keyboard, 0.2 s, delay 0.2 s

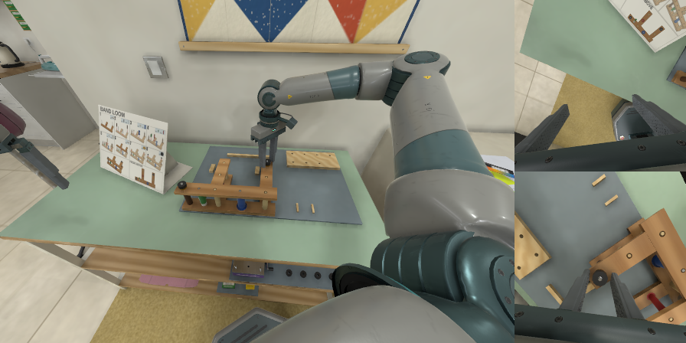R 41 444 530, 0 100 0, -74 0 -67, 42. L -568 330 271, 0 100 0, 88 0 47, 128. Base. Head -28 43. Camera 582, 0 69 73, 100 0 0

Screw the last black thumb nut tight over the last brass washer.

R> q23
